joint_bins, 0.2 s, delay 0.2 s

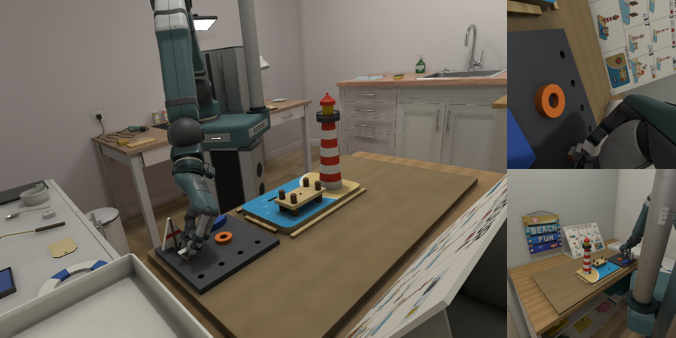R joints -28 39 112 -19 -46, 591 265 913, 47 -24 -85, 46 89 0, 2, tips 15 34 125, 16 59 126, 7 43 74. Torso joints 670. Base. Camera 1003 603 1239, -86 -39 -34, -37 92 -12

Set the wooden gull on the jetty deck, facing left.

128 124 130 130 128 0 129 130 127 128 127 128 128 128 126 128 128 128 128
